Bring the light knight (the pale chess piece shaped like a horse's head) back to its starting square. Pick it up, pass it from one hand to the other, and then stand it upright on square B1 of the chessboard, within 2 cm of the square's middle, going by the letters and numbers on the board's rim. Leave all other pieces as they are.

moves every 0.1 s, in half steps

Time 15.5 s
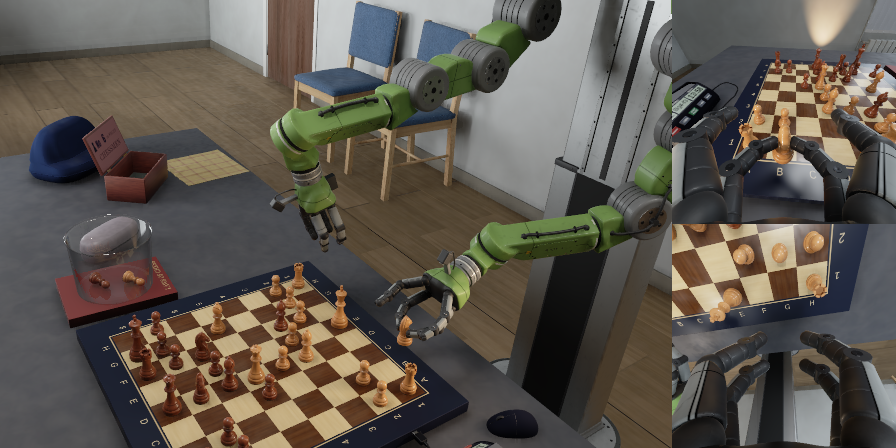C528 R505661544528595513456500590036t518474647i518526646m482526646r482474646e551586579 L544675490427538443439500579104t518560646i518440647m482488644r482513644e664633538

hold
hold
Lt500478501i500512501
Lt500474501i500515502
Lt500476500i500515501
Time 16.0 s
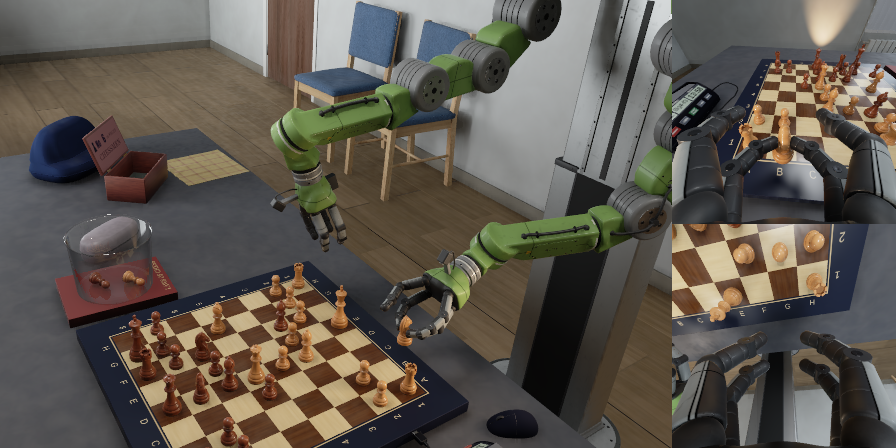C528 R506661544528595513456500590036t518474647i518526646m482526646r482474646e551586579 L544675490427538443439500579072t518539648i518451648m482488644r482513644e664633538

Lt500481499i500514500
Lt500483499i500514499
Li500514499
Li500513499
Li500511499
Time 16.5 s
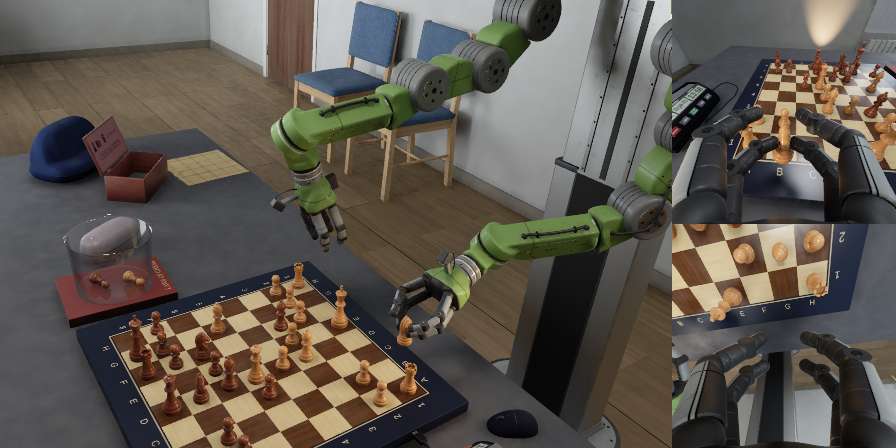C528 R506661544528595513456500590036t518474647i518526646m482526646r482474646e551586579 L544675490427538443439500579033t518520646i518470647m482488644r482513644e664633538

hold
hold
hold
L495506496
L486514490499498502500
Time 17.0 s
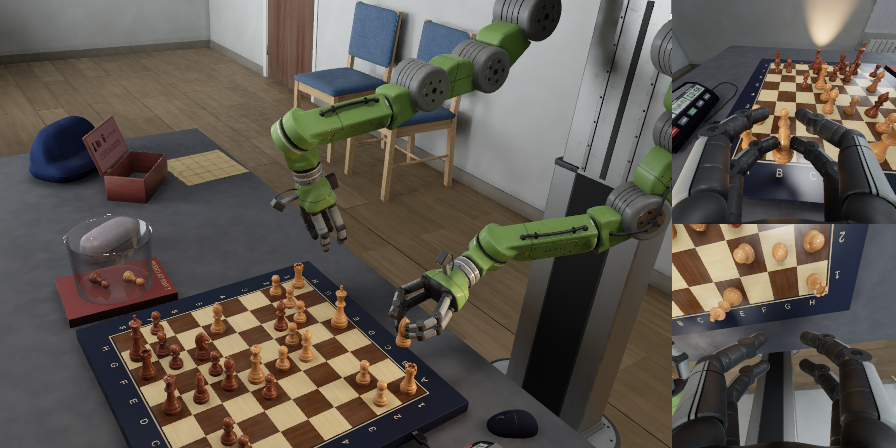C528 R506661544528595513456500590036t518474647i518526646m482526646r482474646e551586579 L543676490427537443439500579028t518519646i518476647m482488644r482513644e663634538

L478526481
L473534478
L474536480
L479536486
L490532491
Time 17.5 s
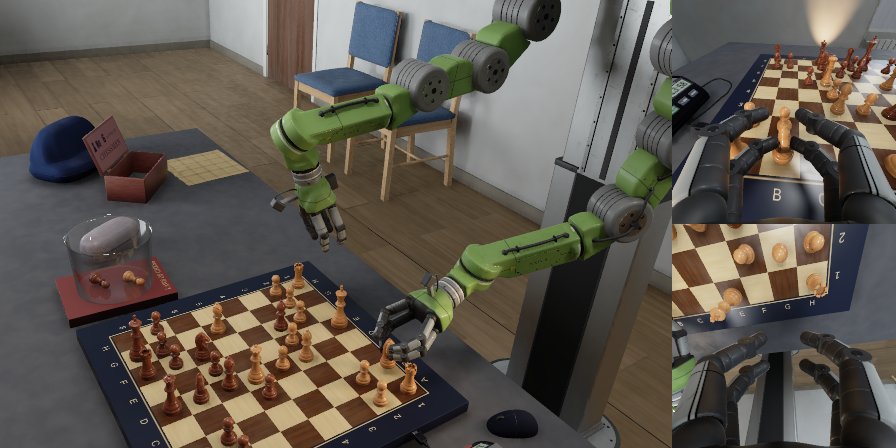C528 R505661544528595513456500590036t518474647i518526646m482526646r482474646e551586579 L536685485427537442438500578028t518519646i518476647m482488644r482513644e653634536

L499524498
L502516501
L502512501
hold
hold
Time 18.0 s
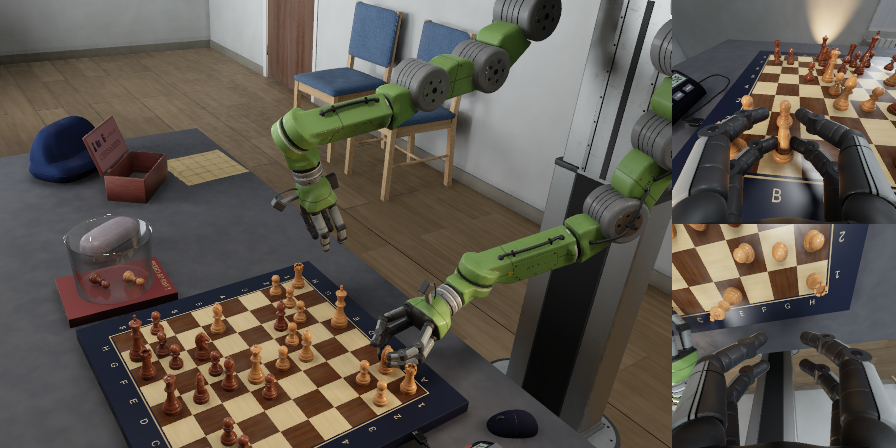C528 R506661544528595513456500590036t518474647i518526646m482526646r482474646e551586579 L536689484427537442438500579028t518519646i518476647m482488644r482513644e651635535

L504504501501498498500
hold
hold
Li500505500m500493500r500507500
Lm500494499r500506499
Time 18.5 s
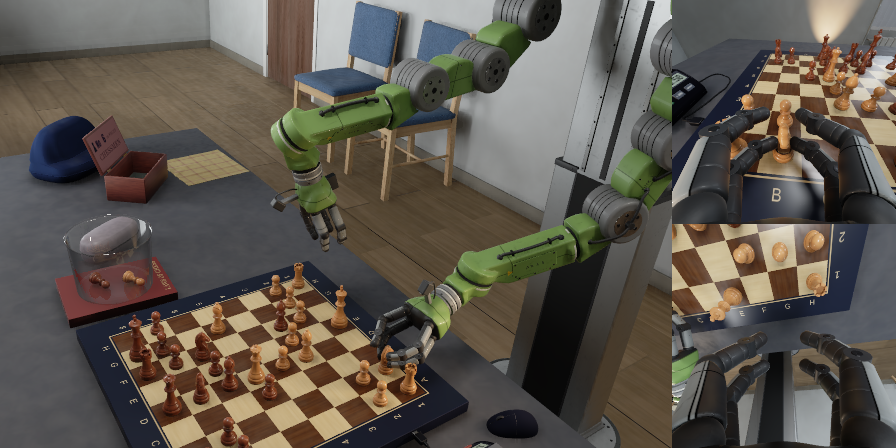C528 R506661544528595513456500590036t518474647i518526646m482526646r482474646e551586579 L536689484428537442437500578027t518519646i518476647m482487644r482514644e650634535

hold
Lm500493499r500506498
Lm500496501r500504501
Lm500499502r500501502
Lm500503502r500497502
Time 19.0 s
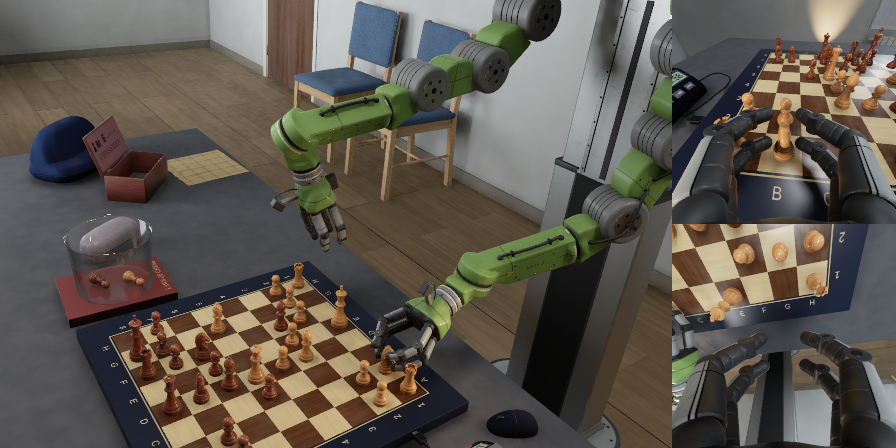C528 R506661544528595513456500590036t518474647i518526646m482526646r482474646e551586579 L536689484428537442437500578023t518519646i518481647m482479644r482521644e651635535

Lm500502502r500497502
Lm500501502r500499502
hold
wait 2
L509494507t500505500i500495500m500496500r500504500
L518488516
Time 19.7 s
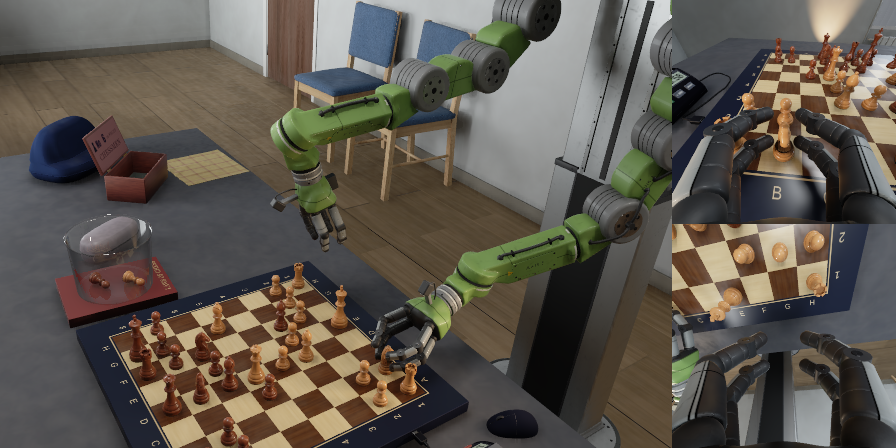C528 R506661544528595513456500590036t518474647i518526646m482526646r482474646e551586579 L536689484428537442437500578023t518519646i518481647m482480647r482520646e651635536

L534480526499500502500i500496500m500496500
L545472534
L552462542
L556454545
L558446546
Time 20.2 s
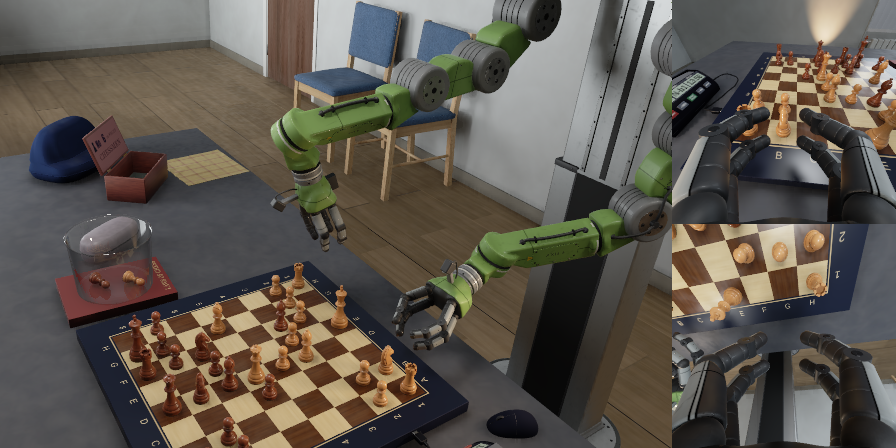C528 R506661544528595513456500590036t518474647i518526646m482526646r482474646e551586579 L548681494427537442438500578032t518524646i518476647m482476647r482524646e667635539

L556444545
L544454535
L531468523
L515484513
L505494504
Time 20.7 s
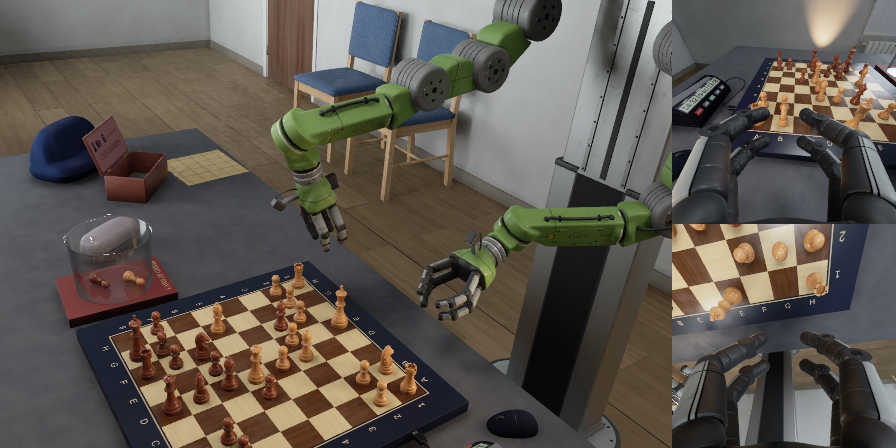C528 R506661544528595513456500590036t518474647i518526646m482526646r482474646e551586579 L558671502427537442437500578032t518524646i518476647m482476647r482524646e680632539

hold
hold
hold
hold
hold
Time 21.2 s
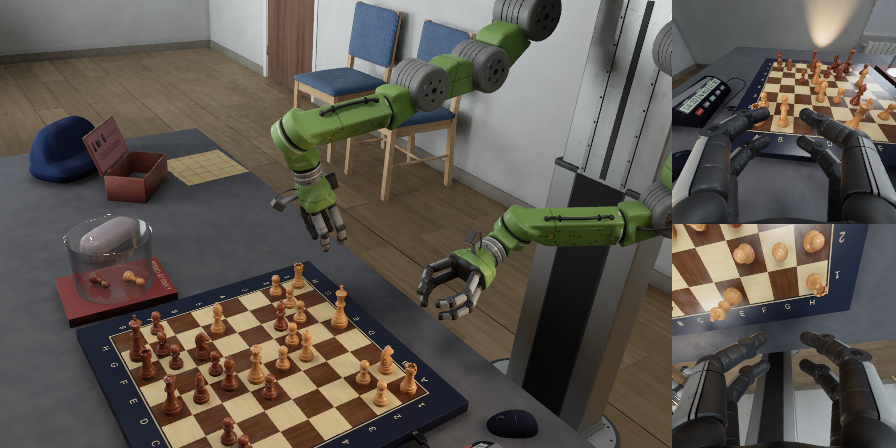C528 R506661544528595513456500590036t518474647i518526646m482526646r482474646e551586579 L558671502427537442437500578032t518524646i518476647m482476647r482524646e680632539

hold
hold
hold
hold
hold
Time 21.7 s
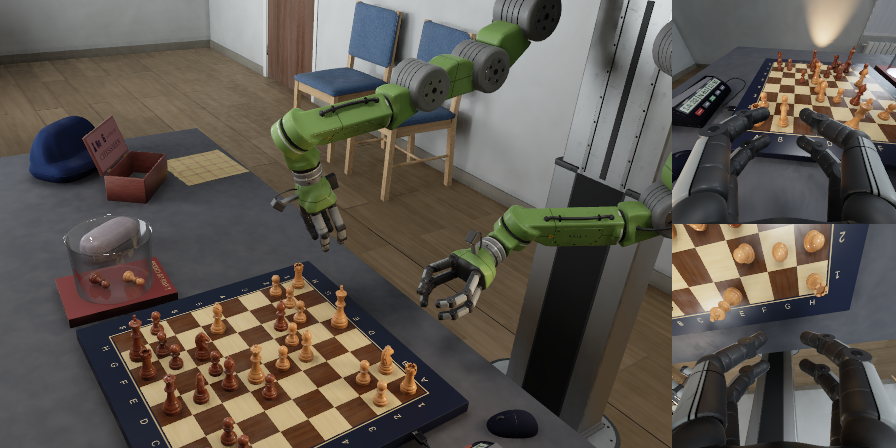C528 R506661544528595513456500590036t518474647i518526646m482526646r482474646e551586579 L558671502427537442437500578032t518524646i518476647m482476647r482524646e680632539

done
